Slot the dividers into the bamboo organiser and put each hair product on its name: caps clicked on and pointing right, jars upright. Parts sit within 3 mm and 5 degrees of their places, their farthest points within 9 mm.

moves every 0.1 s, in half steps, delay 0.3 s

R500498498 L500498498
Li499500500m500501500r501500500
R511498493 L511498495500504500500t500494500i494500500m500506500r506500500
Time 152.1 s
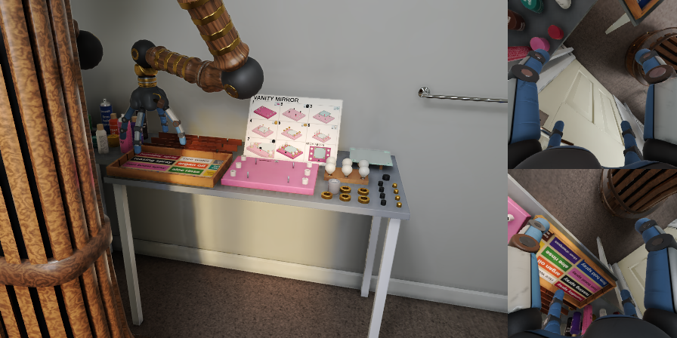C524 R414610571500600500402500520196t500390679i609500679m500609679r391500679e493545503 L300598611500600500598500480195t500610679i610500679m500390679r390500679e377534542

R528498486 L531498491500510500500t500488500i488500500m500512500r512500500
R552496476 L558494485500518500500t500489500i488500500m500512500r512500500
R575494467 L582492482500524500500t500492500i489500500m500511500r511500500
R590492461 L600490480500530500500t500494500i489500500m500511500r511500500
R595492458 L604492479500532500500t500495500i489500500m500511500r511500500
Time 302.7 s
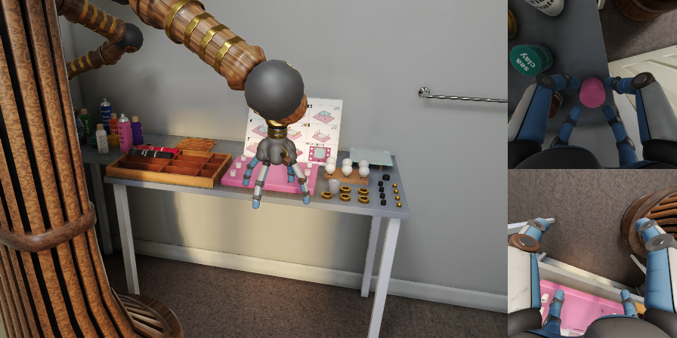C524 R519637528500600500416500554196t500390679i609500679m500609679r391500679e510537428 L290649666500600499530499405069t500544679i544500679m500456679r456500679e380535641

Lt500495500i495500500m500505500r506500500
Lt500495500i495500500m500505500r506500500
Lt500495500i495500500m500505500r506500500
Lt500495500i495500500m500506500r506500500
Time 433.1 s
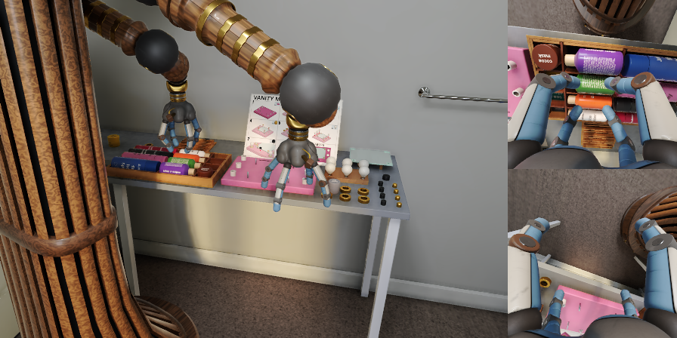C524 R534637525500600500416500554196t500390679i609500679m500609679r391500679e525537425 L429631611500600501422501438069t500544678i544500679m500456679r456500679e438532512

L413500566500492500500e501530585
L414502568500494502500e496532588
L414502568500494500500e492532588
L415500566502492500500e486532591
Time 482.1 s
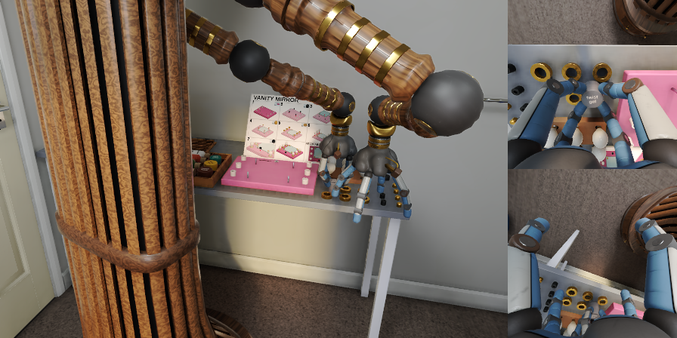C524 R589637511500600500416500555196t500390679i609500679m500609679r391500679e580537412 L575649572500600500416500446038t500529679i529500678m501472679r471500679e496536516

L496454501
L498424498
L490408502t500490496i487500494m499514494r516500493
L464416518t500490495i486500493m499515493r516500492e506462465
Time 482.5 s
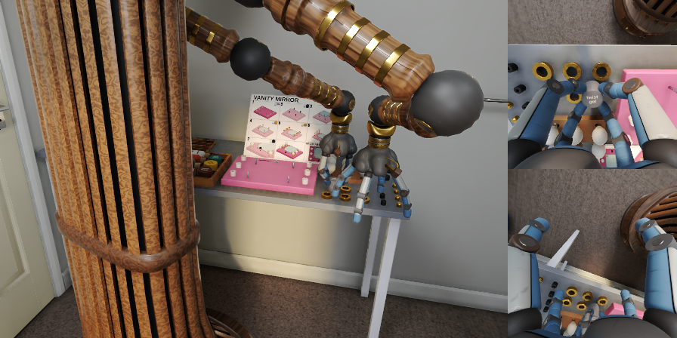C524 R589637511500600500416500555196t500390679i609500679m500609679r391500679e580537412 L575646572500600500416500446038t500529679i529500678m501472679r471500679e497535515

L437440536e503472471
L418468547e497492478
L407488551e494506487
L403498554e495510495
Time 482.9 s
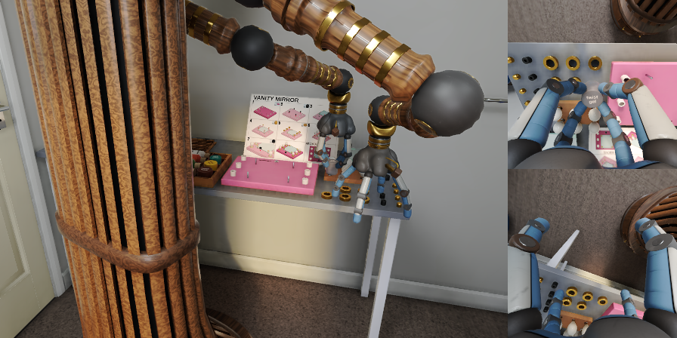C524 R589637511500600500416500555196t500390679i609500679m500609679r391500679e580537412 L570629574501600500416501446038t500529679i529500678m501472679r472500679e498527506

L403500554e496512503
L403500554e497514507
L405498554e498514511
L405498554e499516516
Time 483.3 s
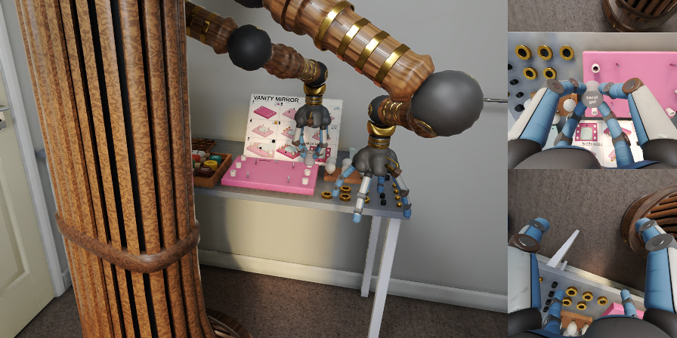C524 R589637511500600500416500555196t500390679i609500679m500609679r391500679e580537412 L551626586501600500416501446038t500529678i529500678m501472679r472500679e497526501

L405498554e499518520
L403498554e502518524
L403498554e503518530
L405498554e501520534
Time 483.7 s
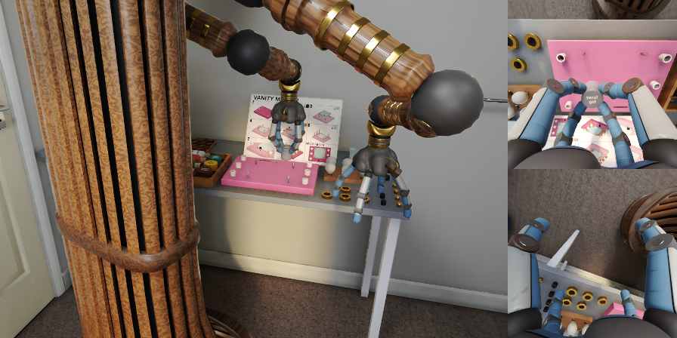C524 R589637511500600500416500555196t500390679i609500679m500609679r391500679e580537412 L533627596501600500416501446038t500529678i529500678m501472679r472500679e496529502

L405498554e500522538
L403500552e501522542
L403500552e499524547
L405498554e498524551
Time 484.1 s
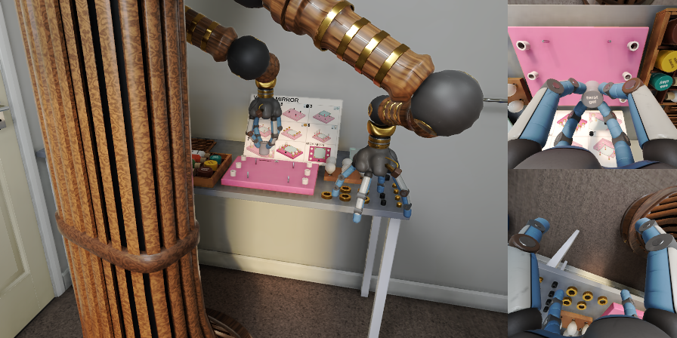C524 R589637511500600500416500555196t500390679i609500679m500609679r391500679e580537412 L510626610500600500416500446038t500529678i529500678m501472679r472500679e496533508

L405498554e497524557
L405498554e495526559
L407502551e494528562
L416518546e489530558
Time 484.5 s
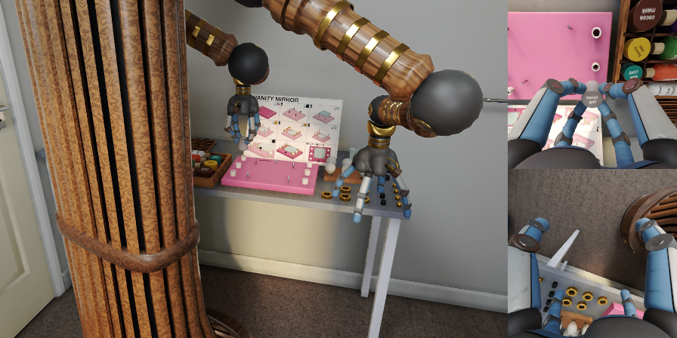C524 R589637511500600500416500555196t500390679i609500679m500609679r391500679e580537412 L489627622500600500416500446038t500529678i529500678m501472679r472500679e496539518

L431534537e484532551
L457542523e483528531
L483538507i486499494m498515493r516502492
L496522499
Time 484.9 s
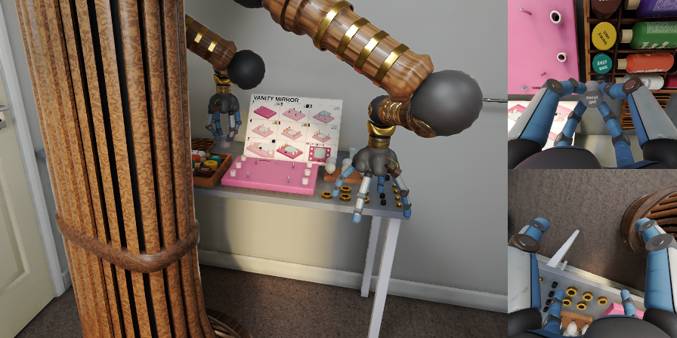C524 R589637511500600500416500555196t500390679i609500679m500609679r391500679e580537411 L470630633500600500416500446038t500529678i529500678m501472679r472500679e494545531

L500506498
hold
hold
hold
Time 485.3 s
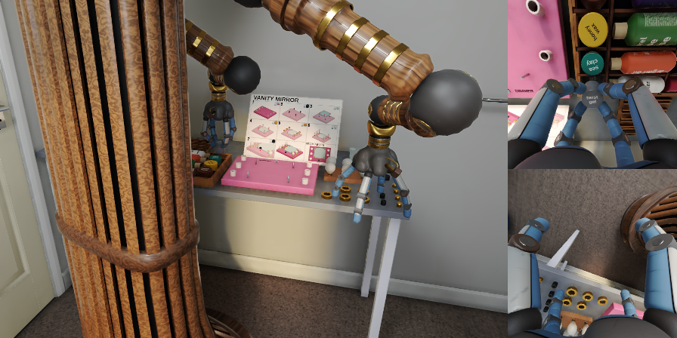C524 R589637511500600500416500555196t500390679i609500679m500609679r391500679e580537411 L466636635500600500416500446038t500529678i529500678m500472679r472500679e491549535

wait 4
L498500500
hold
hold
L498498498i487500494m499515493r516500492
hold
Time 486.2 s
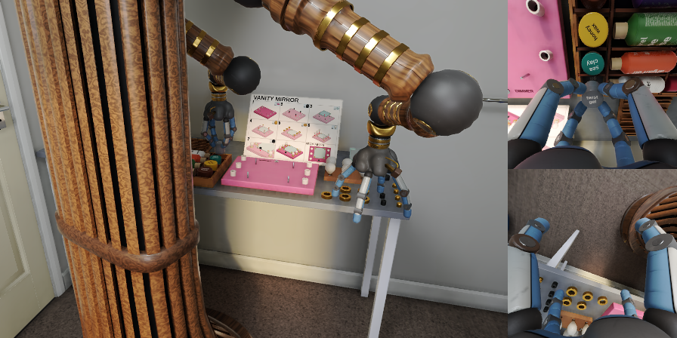C524 R589637511500600500416500555196t500390679i609500679m500609679r391500679e580537411 L467636635500600500416500446038t500529678i529500678m500472679r472500679e491549535

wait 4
L496514501498500500500
L494532501496500503500
L494538501
L498534500
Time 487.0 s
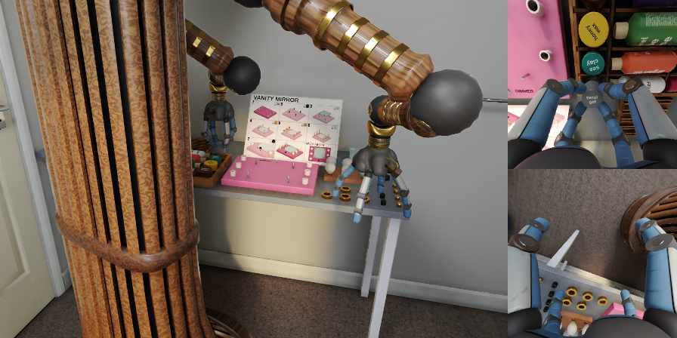C524 R589637511500600500416500555196t500390679i609500679m500609679r391500679e580537411 L467637635500600500416500446038t500529678i529500678m500472679r472500679e491549535

L498528500
L496520499t500492497i490500495m500512495r512500494e496504503
L498510498t500497499i496500498m500504498r504500498e500498502
Lt500501500i501500500m500499500r499500500
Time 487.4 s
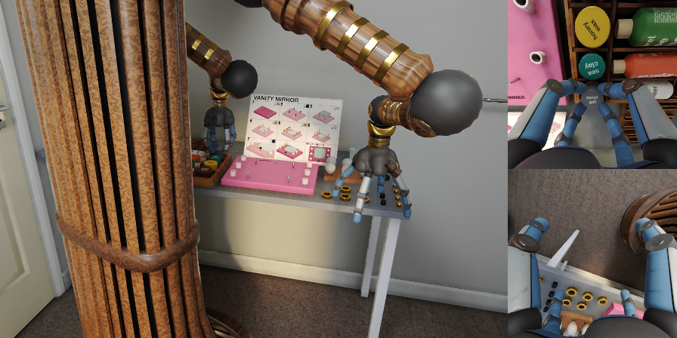C524 R589637511500600500416500555196t500390679i609500679m500609679r391500679e580537411 L466644635499600498416498446038t500529678i529500678m500472679r472500679e489553537

Lt500501500i501500500m500499500r499500500
Lt500502500i502500500m500498500r499500500
Lt500502500i502500500m500498500r498500500
Lt500503500i503500500m500497500r497500500
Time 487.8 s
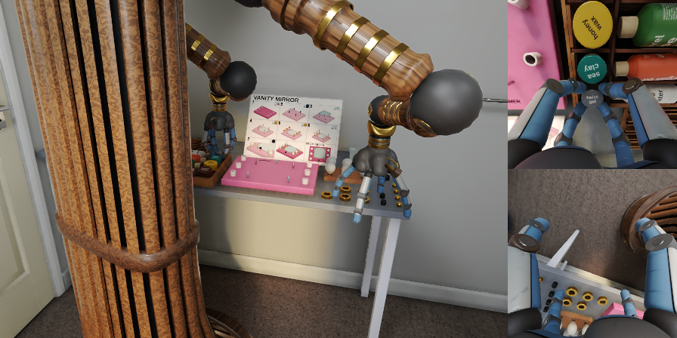C524 R589637511500600500416500555196t500390679i609500679m500609679r391500679e580537411 L466647635499600499416498446040t500530679i530500679m501470679r470500679e489553537

Li502500500
Lm499497500r497500500
Li501500500
hold
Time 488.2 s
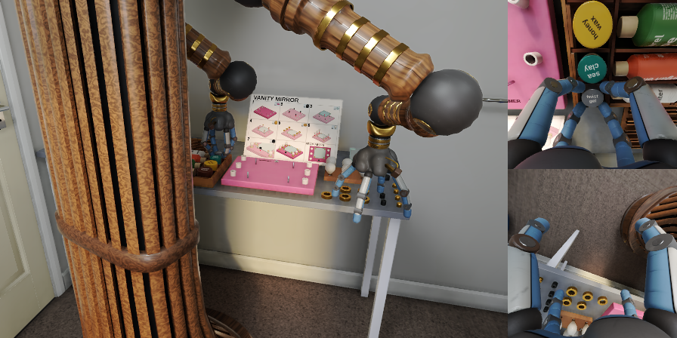C524 R589637511500600500416500555196t500390679i609500679m500609679r391500679e580537411 L466647635499600499416498446045t500533679i532500679m501468679r468500679e489553537

hold
Lr500500499
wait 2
L498478500
L494454499498500500500t500503500i503500500m500498499r498500500
L481430497494500501500t500508500i508500500m500492499r492500500
L461418496490500502500t500513500i513500500m500487500r487500500e519472527
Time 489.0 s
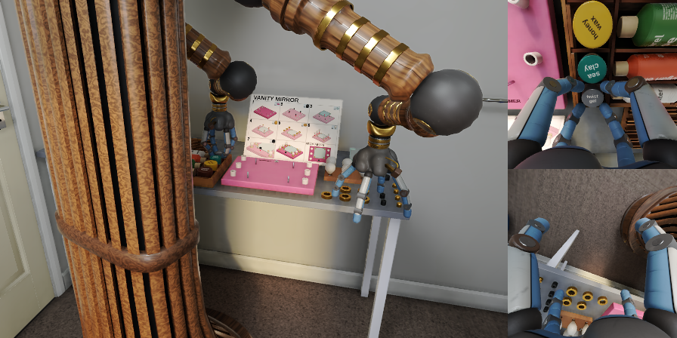C524 R589637511500600500416500555196t500390679i609500679m500609679r391500679e580537412 L466647635499600499416498446049t500534679i534500679m500465679r466500679e489553537

L436428494488500502500t500516500i517500500m500483500r483500500e512480539
L412446492486500502500t500517500i518500500m500482500r482500500e501498544
L397456490486500502500t500517500i519500500m500482500r481500500e492508550
L393462489488500502500t500517500i518500500m500482500r481500500e486512553
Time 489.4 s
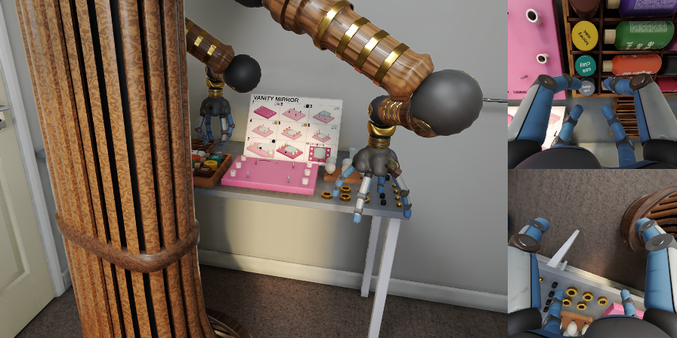C524 R589637511500600500416500555196t500390679i609500679m500609679r391500679e580537412 L462633634498600495416496447064t500542679i541500679m500459679r459500678e492549539

L397464488488500502500t500517500i518500500m500482500r482500500e486508555
L405466489488500502500t500518500i518500500m500481500r482500500e502482564
L426474492492500501500t500518500i519500500m500481500r482500500e507474558
L450484494494500503500t500518500i519500500m500482500r482500500e507476541
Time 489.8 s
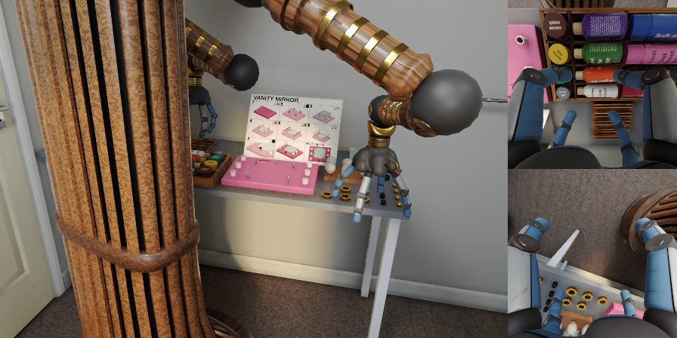C524 R589637511500600500416500555196t500390679i609500679m500609679r391500679e580537411 L439622632497599485416489447113t500567679i566500679m500434679r434500679e490550549

L475490496496500503500t500513500i515500500m500486500r485500500e505482521
hold
L498500498
hold
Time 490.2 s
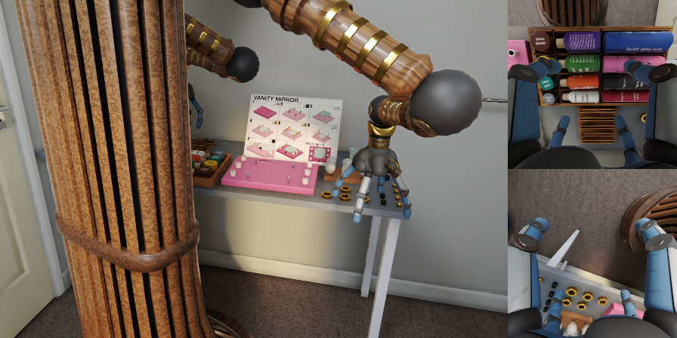C524 R589637511500600500416500555196t500390679i609500679m500609679r391500679e580537411 L426617630496598480416486448154t500587679i586500679m500414679r414500679e491546561

hold
hold
hold
hold
hold
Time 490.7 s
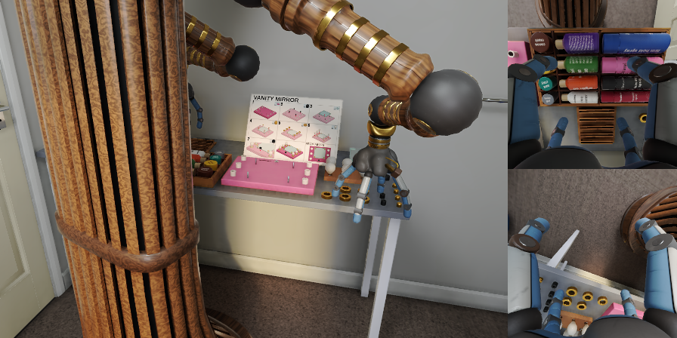C524 R589637511500600500416500555196t500390679i609500679m500609679r391500679e580537411 L425617630496598480416485448169t500594679i595500679m500406679r405500679e491545562

L493504497502500502500t500494500i496500500m500505500r505500500
L491506493t500489500i490500500m500510500r511500500
L491506491502500502500t500489500i489500500m500511500r511500500
L491508493505500503500i489500500m500511500r511500500
L491508493505500503500t500496500i489500500m500511500r512500500
L491508493505500503500t500497500i489500500m500511500r512500500
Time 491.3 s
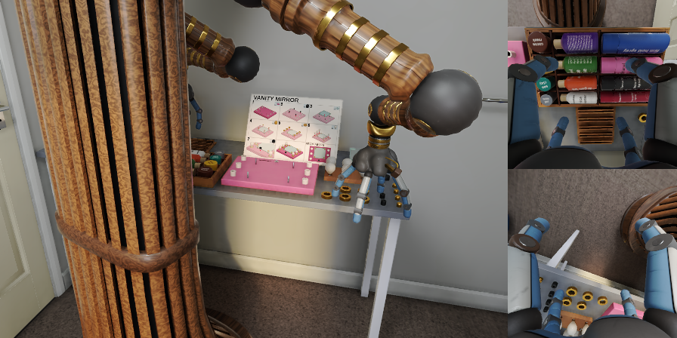C524 R589637511500600500416500555196t500390679i609500679m500609679r391500679e580537411 L424617629495598481416485448158t500588679i591500679m500410679r410500679e491546561

L491508491t500495500i489500500m500511500r512500500
L491508491502502502500t500493500i489500500m500512500r512500500
L491506493505502503500t500491500i488500500m500512500r512500500
L491506493505500503500t500491500i488500500m500512500r512500500
